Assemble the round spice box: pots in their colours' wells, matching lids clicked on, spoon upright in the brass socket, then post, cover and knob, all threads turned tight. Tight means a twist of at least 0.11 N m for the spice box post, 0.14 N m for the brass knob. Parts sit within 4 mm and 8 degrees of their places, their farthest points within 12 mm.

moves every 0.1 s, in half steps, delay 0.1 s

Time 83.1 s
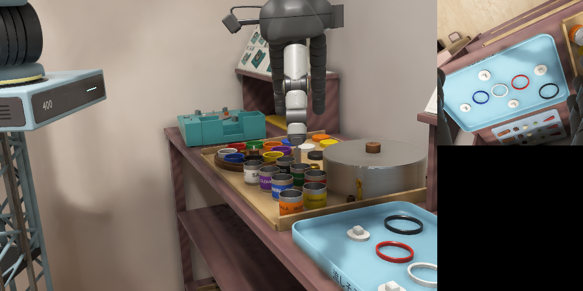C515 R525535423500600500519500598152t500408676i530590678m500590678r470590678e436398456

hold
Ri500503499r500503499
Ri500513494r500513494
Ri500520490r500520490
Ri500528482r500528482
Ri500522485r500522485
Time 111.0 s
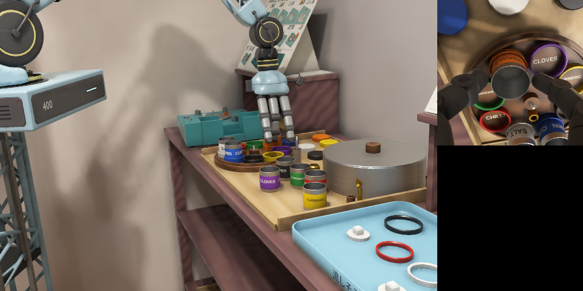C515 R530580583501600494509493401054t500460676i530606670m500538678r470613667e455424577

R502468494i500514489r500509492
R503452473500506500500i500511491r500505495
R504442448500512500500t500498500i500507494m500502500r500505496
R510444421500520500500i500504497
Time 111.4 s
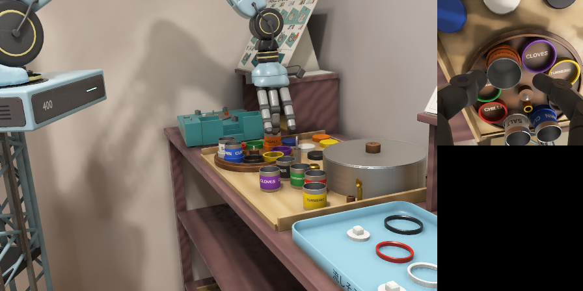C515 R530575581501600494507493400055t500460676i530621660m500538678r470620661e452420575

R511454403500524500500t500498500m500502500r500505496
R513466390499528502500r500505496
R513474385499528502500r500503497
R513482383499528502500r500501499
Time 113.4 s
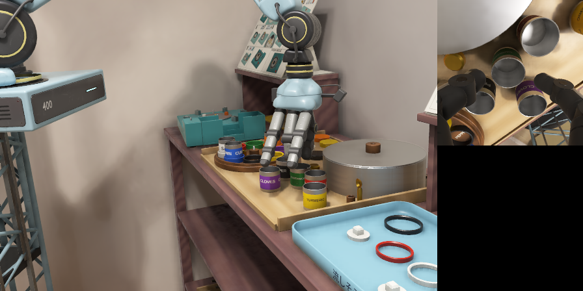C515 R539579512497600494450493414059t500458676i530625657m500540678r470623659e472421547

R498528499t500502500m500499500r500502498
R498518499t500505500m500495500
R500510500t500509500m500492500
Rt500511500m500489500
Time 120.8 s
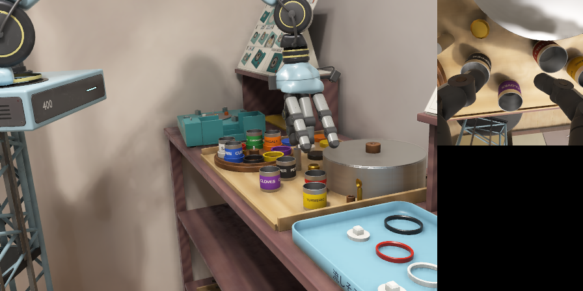C515 R540570513501600493516493402059t500457676i530624657m500540678r470625657e467412538

R521528421
R513528449
R508520472499500497500
R502512489
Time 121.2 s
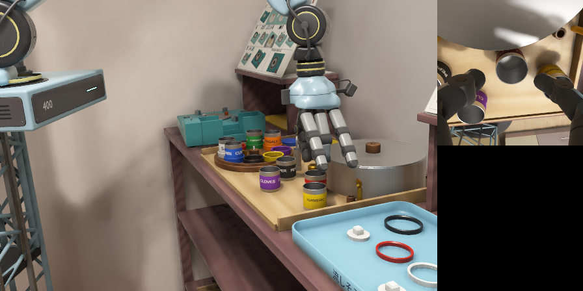C515 R545576499501600494517494402059t500457676i530624657m500540678r470625657e475417528

hold
hold
hold
R499512502
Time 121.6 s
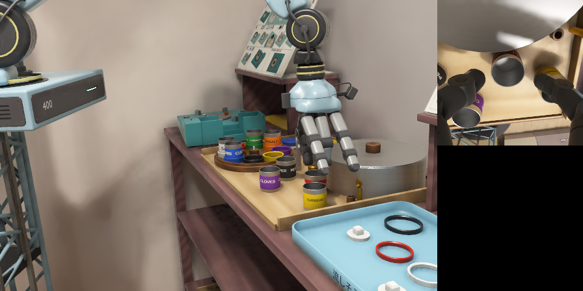C515 R545577498502600493517493402059t500457676i530624657m500540678r470625657e476418527

R499526502
R500534500
R500530500t500502500m500499500
R500520500t500505500m500495500
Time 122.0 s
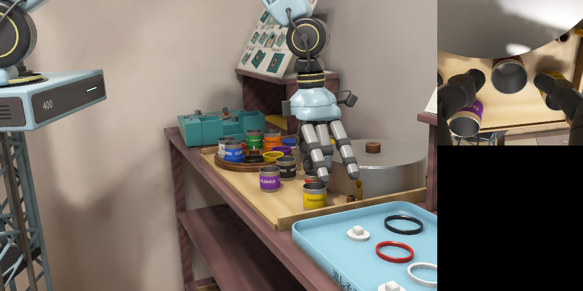C515 R545582498502600493517493402059t500457676i530624657m500540678r470625657e478420527

R500510500t500509500m500492500
Rt500511500m500489500
Rt500502500m500498500
Rt500505499i500497503m500493498r500496503
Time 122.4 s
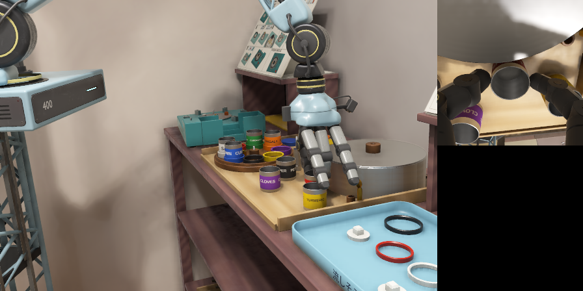C515 R545584498502600493517493402044t500465676i530624657m500532678r470625657e480422527

Rt500508498i500493506m500486496r500493506
Rt500511497i500493506m500482495r500493506
Rt500511497i500492506m500484496r500492506
R500498500t500513497i500492506m500484496r500492506
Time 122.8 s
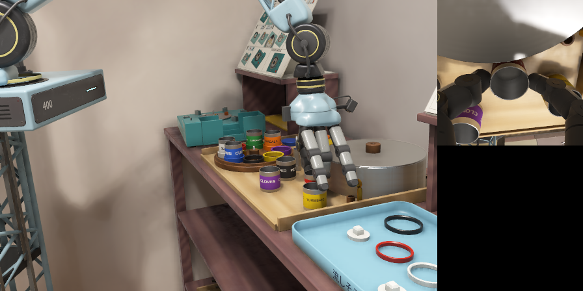C515 R545584498502600493517493402041t500466676i530619662m500530677r470619662e479422527

R500486500i500492506r500492506
R498472503500498500500t500512497i500492505r500492505
R490450520500496500500i500492505m500483495r500492505
R481436542500492500500i500492505r500492505
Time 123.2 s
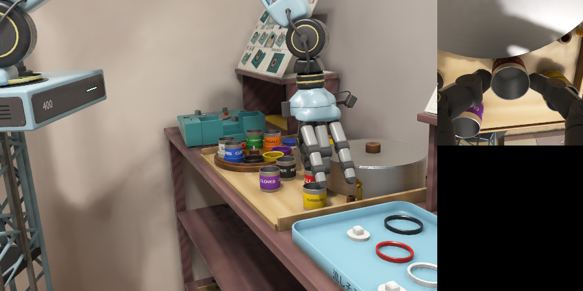C515 R544581499502600493518493402041t500467675i530609669m500531678r470609669e478420527

R471436569499488502500i500492505r500492505
R461446584499486502500i500492505r500492505
R457458594499484502500
R455466597500484500500
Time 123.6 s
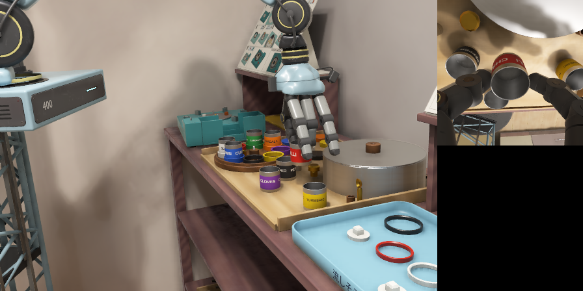C515 R538569513503600493526493404041t500467675i530600674m500531678r470600674e467410534

R454474599500482500500
R455480602502482501500i500500499r500500499
R453482600501482503500
R453486600501484503500
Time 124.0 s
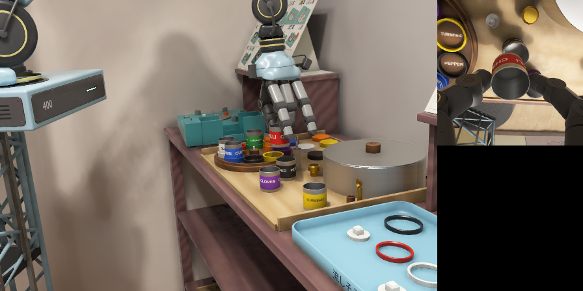C515 R530564531504600494537493407041t500467675i530598676m500531678r470598676e456404543

R452490602500484500500i500497501r500497501
R455492602500482500500
R453494600502482501500
R453498600502482501500
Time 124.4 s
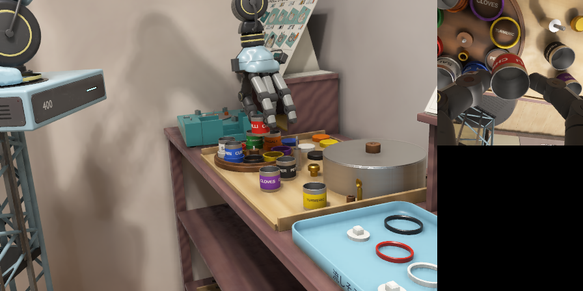C515 R519561554504600494549492413041t500467675i530596676m500531678r470595676e447401551

R452504602502482501500
R455506602500482500500
R457512594500484500500
R462516583502486501500
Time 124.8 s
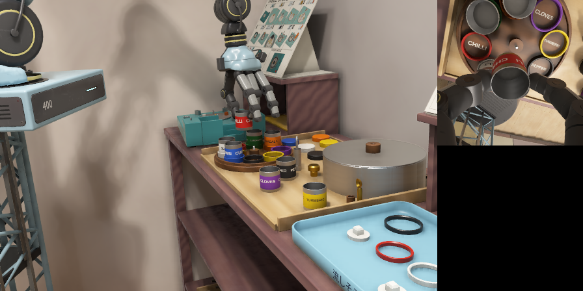C515 R509562575505600495560493420041t500467675i530595676m500531678r470595676e440400559

R473518558502490501500
R485518531
R494512510
hold
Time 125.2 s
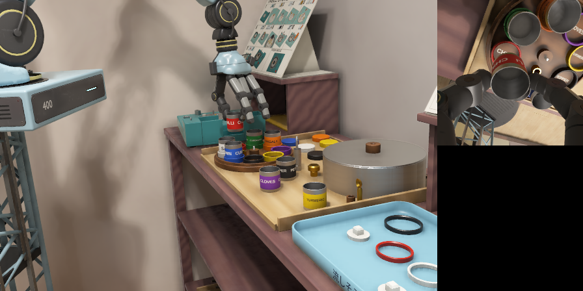C515 R504565585505600495564493424041t500467675i530595676m500531678r470595676e438402566

R500500500
hold
R500502500
R501512498
R501526498500498500500
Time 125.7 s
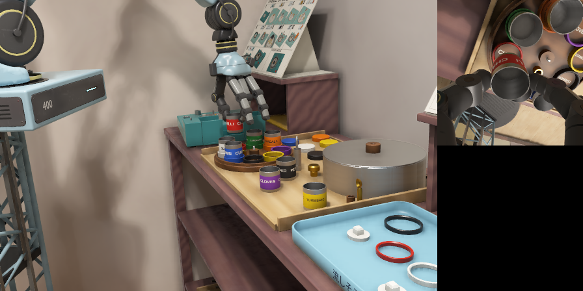C515 R504566586505600495564493423041t500467675i530595676m500531678r470595676e438403566

R500542500
R500548500
R501544498
R501534498
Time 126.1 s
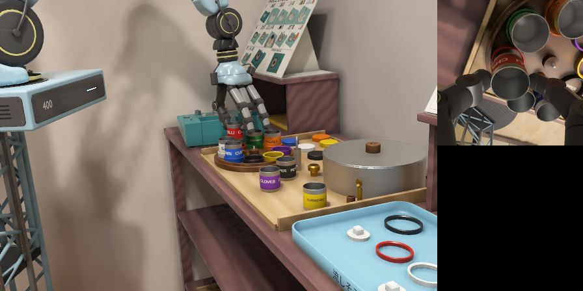C515 R504574586505600495565493424041t500467675i530595676m500531678r470595676e443407569

R498524499
R497514501
R500506500
hold
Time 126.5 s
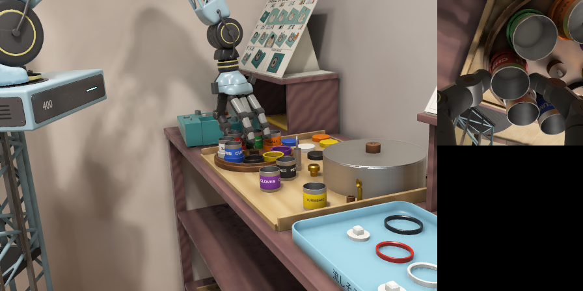C515 R504580586505600495565493424041t500467675i530595676m500531678r470595676e446411570

hold
hold
R500502500t500506499m500491498
Rt500501500m500499500
R500502500t500499500m500501500
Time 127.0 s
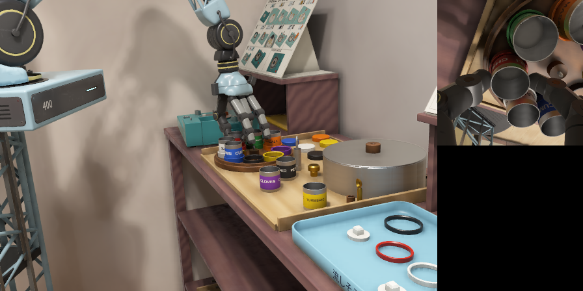C515 R504580586505600495565493424041t500466676i530595676m500531678r470595676e446411570

hold
Rt500499500m500500499
Rt500499500m500501500
Rt500495500i500502499m500505500r500502499
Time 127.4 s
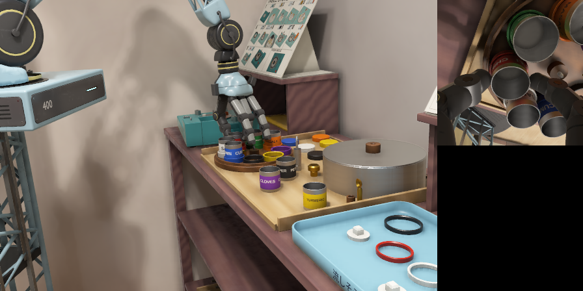C515 R504580586505600495565493424045t500465676i530595676m500533678r470595676e446411570

Rt500494500i500515492m500506500r500515492
Rt500495500i500517491m500504500r500517491
R498490499t500498500i500517490r500517490
R499478497i500516489r500515489
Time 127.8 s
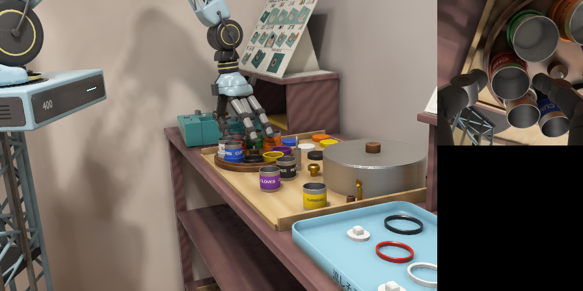C515 R504580586505600495565493424054t500460676i530608669m500538678r470608669e446411570

R507462485500504500500i500513490r500513490
R517450466500510500500t500499500i500510492m500501500r500510492
R530452438500516500500t500497500m500503500r500506495
R542464415500522500500
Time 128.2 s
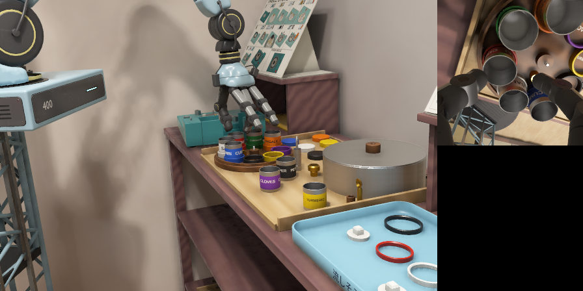C515 R506572581505600495561493421055t500460676i530623659m500538678r470622659e443407567

R549480401500526500500
R552490396500528500500i500501499
R550496394500526500500
R552502396500526500500
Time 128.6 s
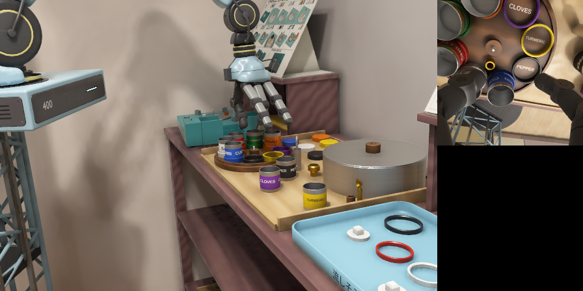C515 R516568561504600495546494411060t500458676i530624657m500541678r470624657e447404558

R552510396499526502500
R549516396497528501500
R547522402498526499500
R542528411498522499500
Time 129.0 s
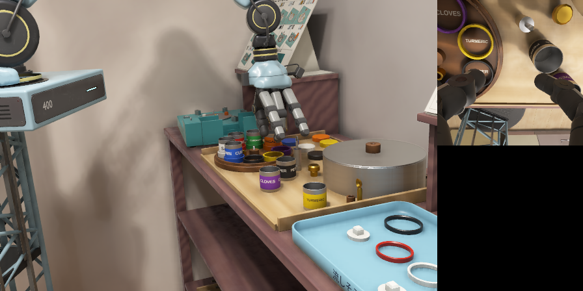C515 R527570540502600494528493404060t500457676i530625657m500541678r470624657e457407550

R531530432500516500500
R520528461500510500500
R507518485
R502508497499502497500
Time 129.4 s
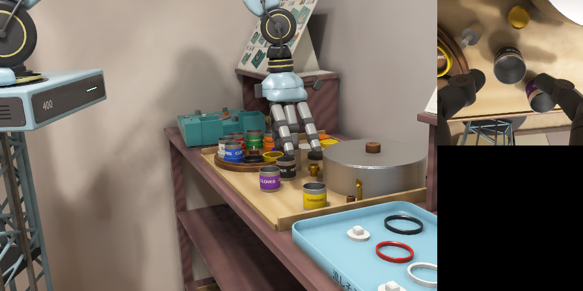C515 R533576528501600494518494402060t500457676i530625657m500541678r470624657e466412544

hold
hold
R499514502
R497528501
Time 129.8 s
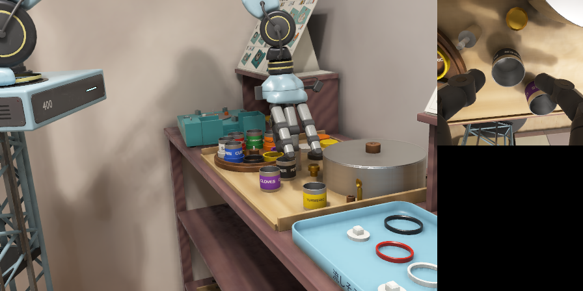C515 R533577528502600494518493402060t500457676i530625657m500541678r470624657e466413544

R498534499
R501528498t500502500m500499500
R500518500t500505500m500495500
R500510500t500508500m500492500
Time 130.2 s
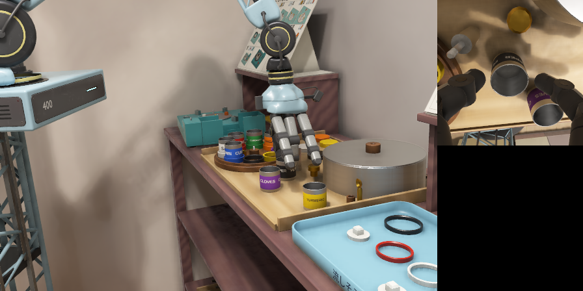C515 R533583528502600493518493402059t500458676i530625657m500540678r470624657e470417544

R500504500t500511500m500489500
Rt500501500m500499500
Rt500505499i500497503m500493499r500498502
Rt500508498i500493506m500488497r500494505
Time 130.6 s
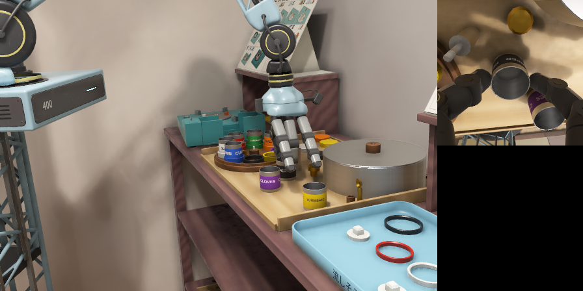C515 R533584528502600493518493402045t500465676i530625657m500533678r470624657e471418544

Rt500513497m500482495r500493506
Ri500492506r500492506
R499496502t500512497i500492506m500483495r500492506
R497486505i500492506r500492506
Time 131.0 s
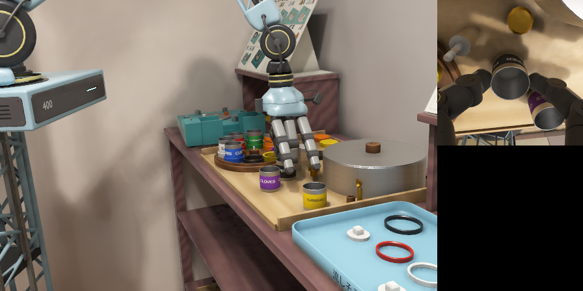C515 R533584528502600493518493402041t500467676i530617663m500531677r470617663e471418544

R490474512500502500500i500492505r500492505
R475456532499506502500i500492505r500492505
R461442551499510502500i500492505r500492505
R451436571500514500500i500492505r500492505
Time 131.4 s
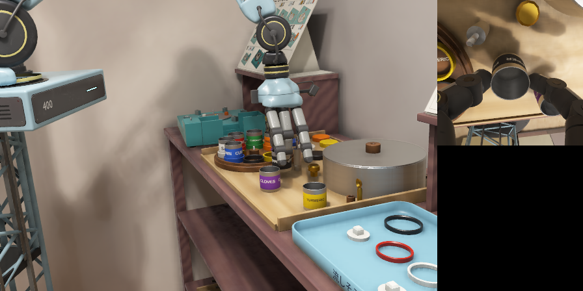C515 R530579531502600493516493401041t500467676i530608669m500531677r470608669e466414547

R445440576500516500500i500492504r500492505
R444452574499516502500r500492504
R451464566499514502500
R466484547499510502500i500496502
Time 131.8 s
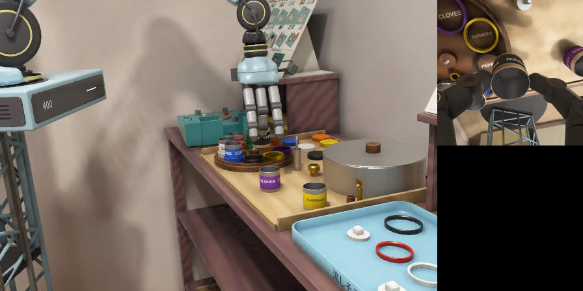C515 R518566547501600493504493400041t500467676i530598675m500531677r470598675e451405555

R479500529r500497501
R490506512500502500500
R497504505
R500500500502500501500
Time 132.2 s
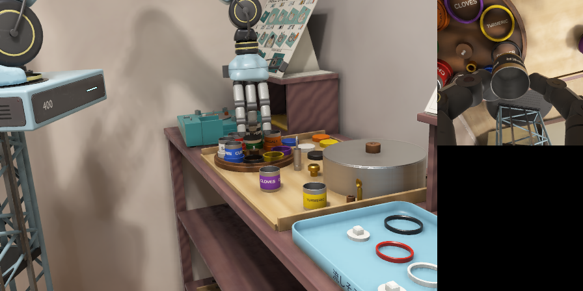C515 R514566552501600493500493400041t500467676i530595676m500531677r470594676e445404560

hold
hold
R500514500501500498500
R500528500
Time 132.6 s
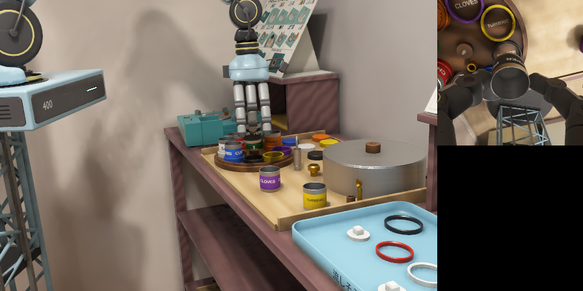C515 R514566552500600493501493400041t500467676i530595676m500531677r470594676e446404559

R501544498
R500548500
R500544500
R498536499
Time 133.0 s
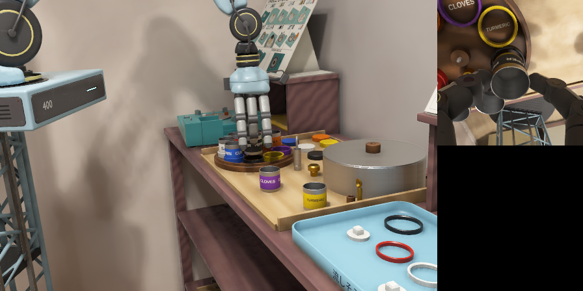C515 R515575553501600494501494400041t500467676i530595676m500531677r470594676e451408560

R499524497
R498514499
hold
hold
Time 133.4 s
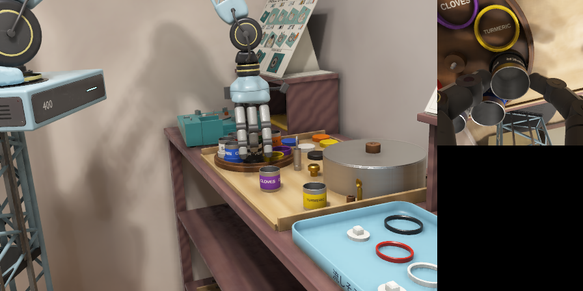C515 R515580552501600494500494400041t500467676i530595676m500531677r470594676e455411561

R500500500
hold
Rt500509498m500487497
R500500500t500503499m500496499
R500502500t500499500m500501500
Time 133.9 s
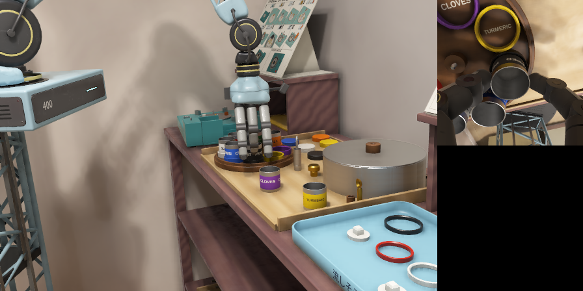C515 R515580553501600494500494400041t500467676i530595676m500531677r470594676e455412561

hold
Rt500499500
Rt500499500m500501500
Rt500497500m500502500
Rt500495500m500504500
hold
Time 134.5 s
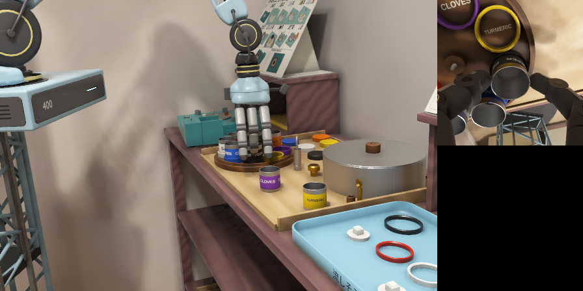C515 R515580553501600494500494400046t500464676i530595676m500534678r470594676e455412561

Ri500515492r500514493
R501490498i500520488r500517491
R500476496i500521487m500501500r500517491
R505456484500496500500i500516489r500516489
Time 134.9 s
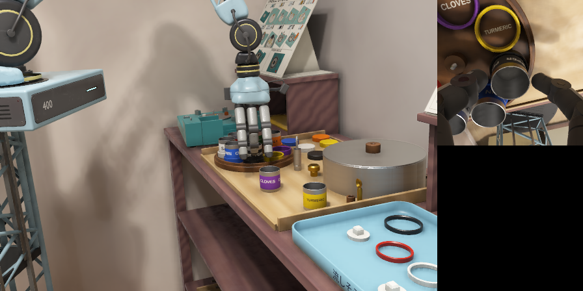C515 R515580552501600494500494400053t500460676i530606671m500537678r470604672e455411561

R510446466500488500500t500498500i500512491m500502500r500514489
R520446439500480500500t500497500m500503500r500511491
R528456418500472500500i500503497
R534470405500468500500i500502498
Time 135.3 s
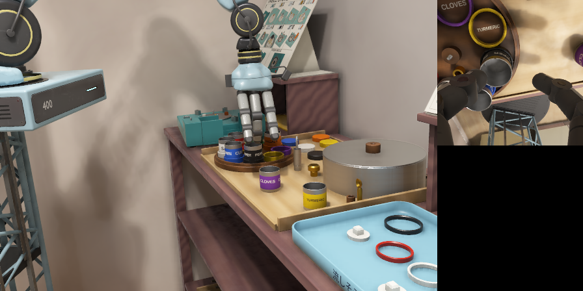C515 R517570546502600494508494401056t500459676i530623659m500538678r470621660e451405555

R535482399500468500500
R535492396499468502500i500504496r500501499
R534498398499466502500i500504496
R534504398500466500500
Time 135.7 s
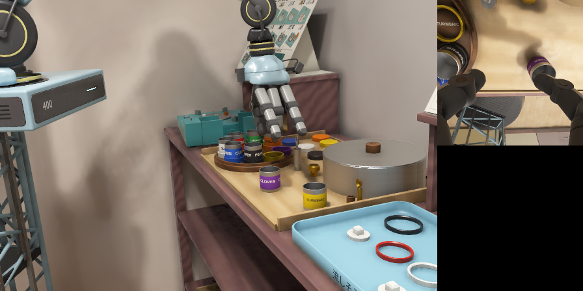C515 R524565526503600494531494405059t500458676i530622660m500540678r470624658e456402540

R535508399498466499500
R534512398498466499500i500504496
R534516401500466500500
R535518399500468500500i500503497
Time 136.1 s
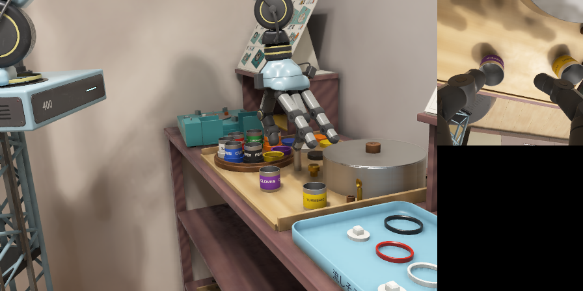C515 R531567505504600494553493416059t500458676i530622659m500540678r470625657e463404525

R534524401500468500500
R529530412499470497500
R525532423499476497500i500503497
R514528447500484500500
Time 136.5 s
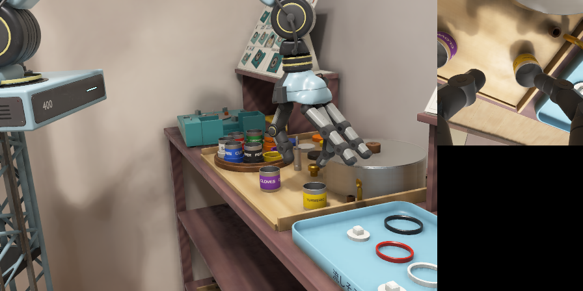C515 R537571488504600495570493428059t500458676i530621660m500540678r470625657e470409508

R510522473500492500500
R503514492
R501504498i500503497
hold
